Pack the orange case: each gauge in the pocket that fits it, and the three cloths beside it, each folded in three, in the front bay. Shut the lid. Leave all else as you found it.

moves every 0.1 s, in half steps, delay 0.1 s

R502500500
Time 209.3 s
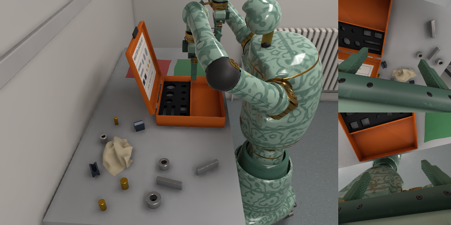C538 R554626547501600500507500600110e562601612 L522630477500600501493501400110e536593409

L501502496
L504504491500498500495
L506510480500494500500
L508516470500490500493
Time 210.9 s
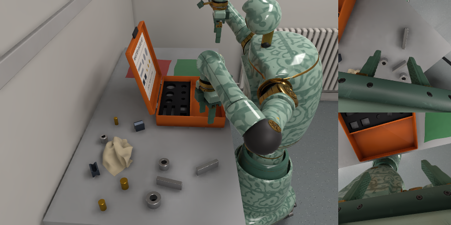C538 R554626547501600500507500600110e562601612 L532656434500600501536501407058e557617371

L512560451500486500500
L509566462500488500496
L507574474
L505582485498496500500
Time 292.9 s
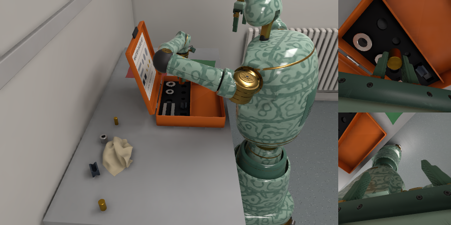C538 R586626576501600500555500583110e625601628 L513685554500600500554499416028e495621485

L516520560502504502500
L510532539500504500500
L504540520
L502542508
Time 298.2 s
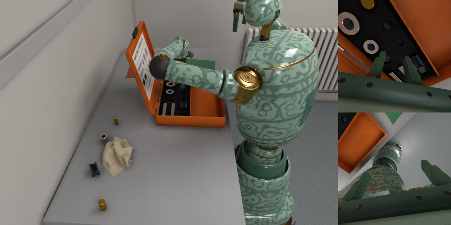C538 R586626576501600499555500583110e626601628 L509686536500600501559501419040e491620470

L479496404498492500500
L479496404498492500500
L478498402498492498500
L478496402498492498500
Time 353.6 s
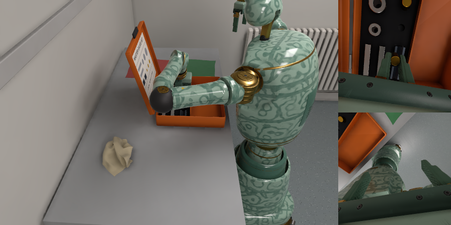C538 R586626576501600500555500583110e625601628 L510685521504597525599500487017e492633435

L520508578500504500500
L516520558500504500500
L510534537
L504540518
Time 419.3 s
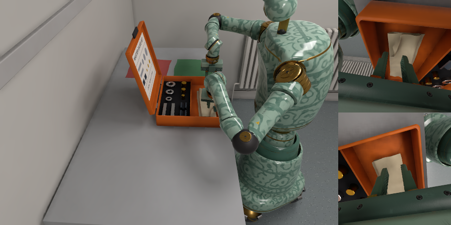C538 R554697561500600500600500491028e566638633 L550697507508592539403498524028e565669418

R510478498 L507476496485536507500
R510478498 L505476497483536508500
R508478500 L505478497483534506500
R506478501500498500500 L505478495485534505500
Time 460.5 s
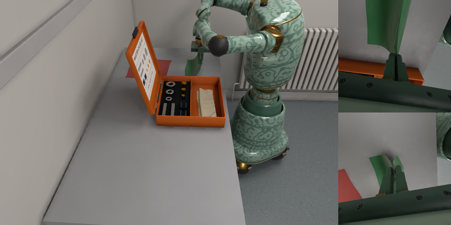C538 R550689657500600500599500487007e572632727 L542687602500600500599500486003e554628530

R492456500 L496456499
R492456500 L496456501500498500500
R492456500500498500500 L496456501500498500500
R492456502 L494456499
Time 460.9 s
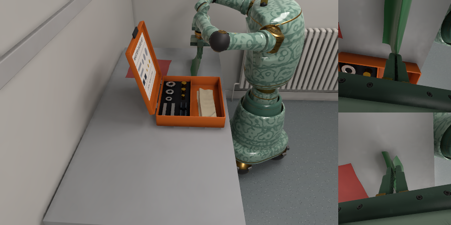C538 R547679657500600500599500488007e573626726 L541678602500600500599500489003e555623531

R492456502502498500500 L494456499500498500500
R492456502502498500500 L496456501500496500500
R492456500500496500500 L496458501
R492458502 L496458499498498500500
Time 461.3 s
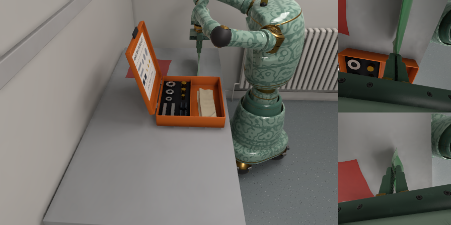C538 R545670658500600500600500490007e573620725 L540669602500600500600500491003e556618531

R492460502 L496460499498498500500
R494464501500498500500 L496466501
R496470499 L498470500500498500500
R496474499 L498474498
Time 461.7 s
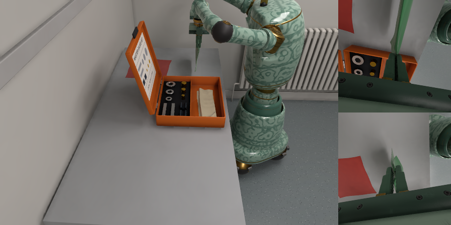C538 R544662658500600500600500492007e574615724 L539661602500600500600500491003e557613532

R496480501 L498478498
R498484500 L498484500500498500500
R498488500 L500490500
R500492500 L500492500
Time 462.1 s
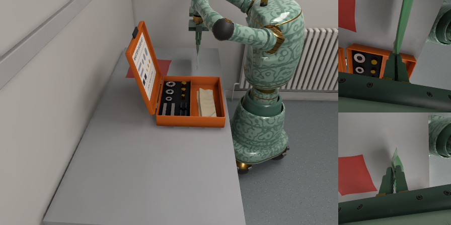C538 R543659658500600500600500492007e575613723 L538657602500600500600500493003e558610533

R500496500
hold
hold
hold
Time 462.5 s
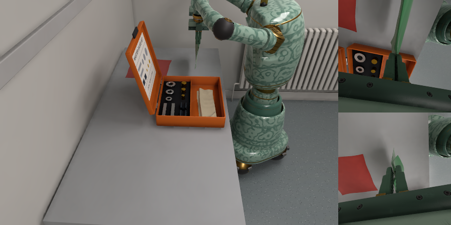C538 R542658658500600500600500492007e575612722 L538657602500600500600500493003e558610533

hold
hold
hold
hold
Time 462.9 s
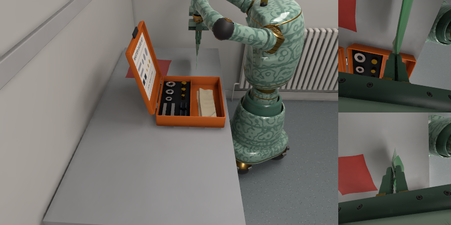C538 R542658658500600500600500492007e575612722 L538657602500600500600500493003e558610533

hold
hold
B500502500
R502498500500498500500 B500507500
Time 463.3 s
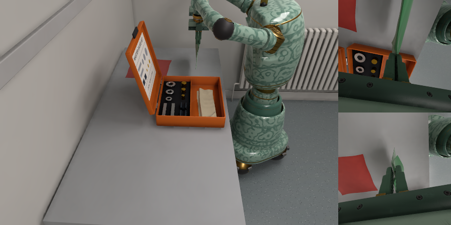C538 R542658658500600500600500492007e575612722 L538657602500600500600500493003e558610533

B500515500
B499524500
B499533500
R502500498 B499541501
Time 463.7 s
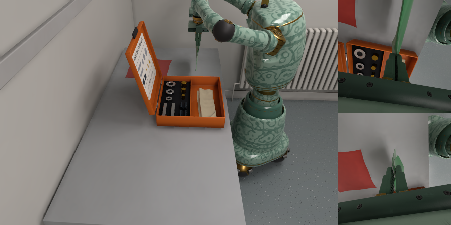C538 R542658650500600499600500493007e574612716 L538657594500600500600500493003e558610527

B499548501
B499553500
B499558500
B498562501
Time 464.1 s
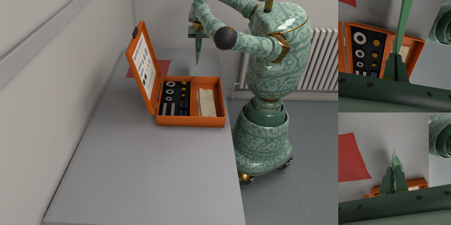C538 R540658630500600500600500493007e572612697 L536657574500600500600500493003e556610508

B498564501
B499565501
B499564500
B498562500
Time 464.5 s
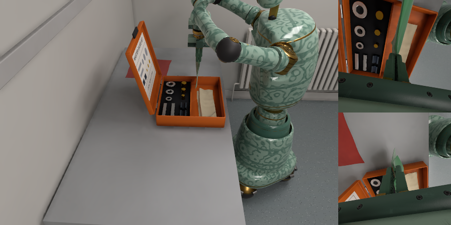C538 R538658603500600500600500493007e570612671 L534657546500600500600500493003e554610481

B498559501
B499556501
B499550500
B499543500
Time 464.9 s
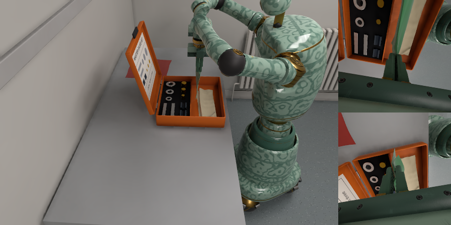C538 R536658578500600500600500493007e568612646 L532657522500600500600500493003e553610456

B499536501
B499528500
B500519500
B500510500
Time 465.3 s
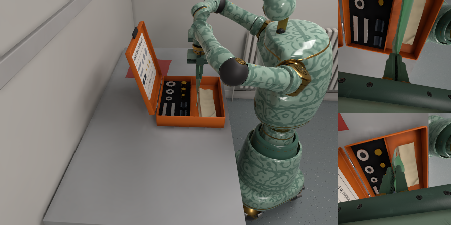C538 R535658564500600500600500493007e567612630 L531657508500600500600500493003e552610441

hold
hold
hold
hold
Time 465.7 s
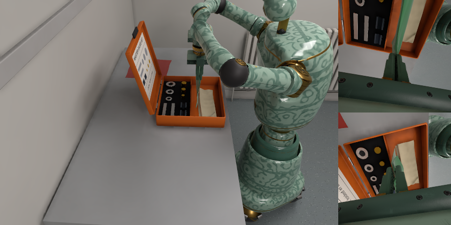C538 R535658563500600500600500493007e567612627 L531657507500600500600500493003e551610438

hold
hold
hold
hold
hold
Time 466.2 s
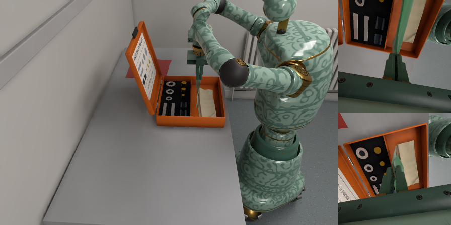C538 R535658563500600500600500493007e567612627 L531657507500600500600500493003e551610438

hold
hold
hold
hold
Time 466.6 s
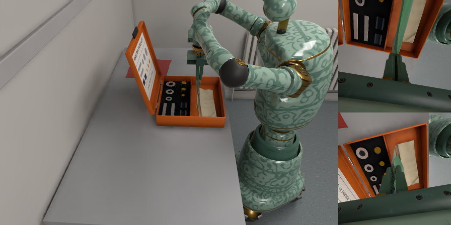C538 R535658563500600500600500493007e567612627 L531657507500600500600500493003e551610438

hold
R502500500 L502500500
R502504500 L502504500
R502508500 L504508499
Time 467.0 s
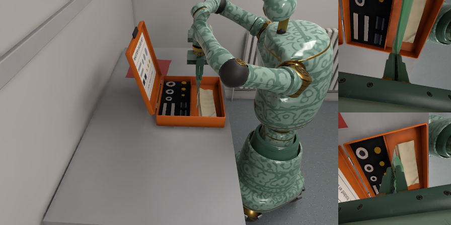C538 R535658563500600500600500493007e567612627 L531657507500600500600500493003e551610438

R504512501 L504512499
R504514501 L506516499
R504518499 L508518498
R506520499 L508520498
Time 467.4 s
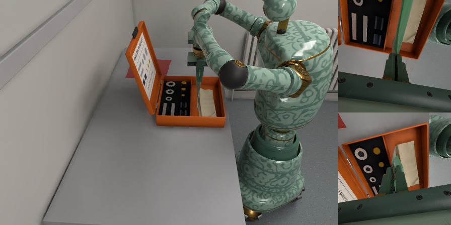C538 R535661563500600500600500493007e567614628 L532659507500600500600500493003e551611438

R506522499 L506522499
R504520499 L506522501
R504520499 L508522500
R506520501 L508522498
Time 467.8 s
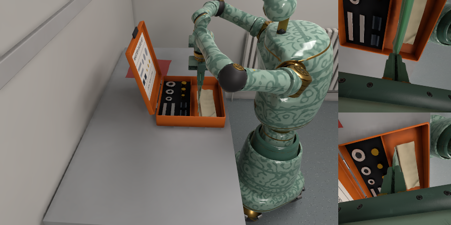C538 R536665563500600500600500494003e566616629 L533664506500600500600500493003e550614437

R506522501 L506520499
R506522499 L506522499
R504522499 L508522498
R504520501 L508522500
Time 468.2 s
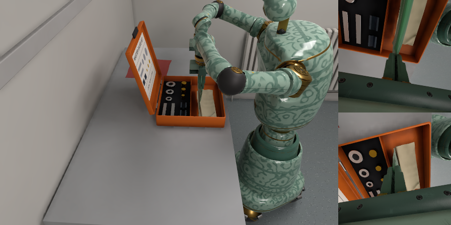C538 R537670562500600500600500494003e566619629 L534669506500600500600500493003e550617436

R506520501 L508520500
R512518500 L512518500
R516514499500502500500 L514514497
R518510498 L518510498
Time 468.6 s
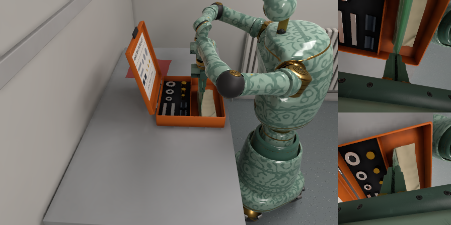C538 R538674563500600500600500493003e565622630 L536673506500600500600500493003e549619436

R522508498 L522506498
R522506500 L524506499
R522506500 L524506499
R522508500 L522508500
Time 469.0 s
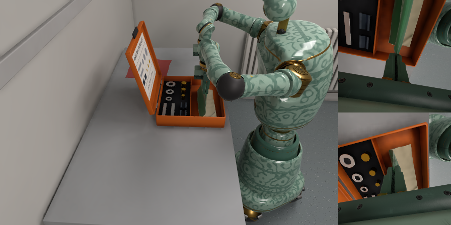C538 R543676562500600500600500493003e566623631 L540675506500600500600500494003e549621435

R522508498 L522508498
R520510498 L520510498
R518512498 L518512498
R516516501 L518516498
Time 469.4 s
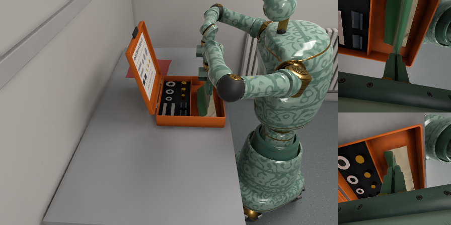C538 R547678562500600500600500493003e566625632 L544677506500600500600500493003e549622434

R516518499 L516516499
R516518499 L516516499
R516518499 L516518499
R516518499 L516518499
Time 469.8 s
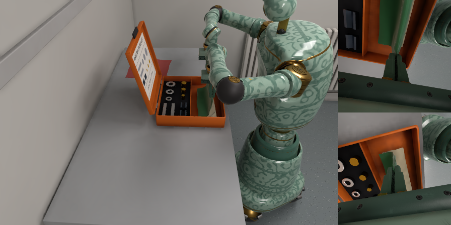C538 R550682562500600500600500493003e566627633 L547681505500600500600500493003e549624434

R514518499 L514518499
R514516499 L514516499
R516516499 L516516499
R516518499 L516518499
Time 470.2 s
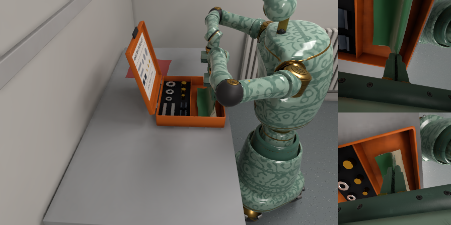C538 R553686561500600500600500493003e566629633 L550685505500600500600500493003e549626433

R516518499 L516518499
R514518499 L514518499
R514516499 L516516499
R514516499 L516516499
